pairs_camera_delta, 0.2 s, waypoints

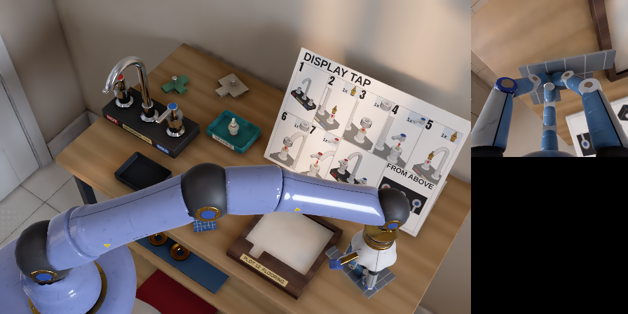R 273 244 1241, 1 61 79, 7 -79 60, 8, tips 0 -12 145, 10 6 146, -11 7 145. Base. Camera 1212, 0 -61 -79

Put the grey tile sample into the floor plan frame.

position x=-11 y=-12 z=+2 rotation rx=+0.0 ry=+5.7 rz=+7.6 grip=+4 thumb thumb_x=+0 thumb_y=+21 thumb_z=-13 index index_x=-25 index_y=-15 index_z=-20 middle middle_x=+25 middle_y=-15 middle_z=-19 | base forward=+0 left=+0 turn_left=+0.0
